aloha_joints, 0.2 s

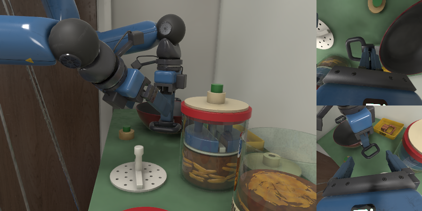R joints 14 -36 125 48 -59 114, 356 -136 130, 64 50 -58, 62 -79 0, 94. L joints -38 15 87 0 -102 4, 429 -61 81, 0 0 -100, 56 83 0, 8. Torso joints 723. Base. Camera 239 -651 252, 26 94 -23, 96 -26 3
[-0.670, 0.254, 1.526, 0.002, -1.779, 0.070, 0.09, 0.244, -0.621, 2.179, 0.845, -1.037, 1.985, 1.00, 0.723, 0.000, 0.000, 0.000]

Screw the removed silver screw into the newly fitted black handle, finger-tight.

[-0.668, 0.253, 1.527, 0.002, -1.780, -0.385, 0.05, 0.243, -0.621, 2.179, 0.844, -1.036, 1.985, 1.00, 0.723, 0.000, 0.000, 0.000]
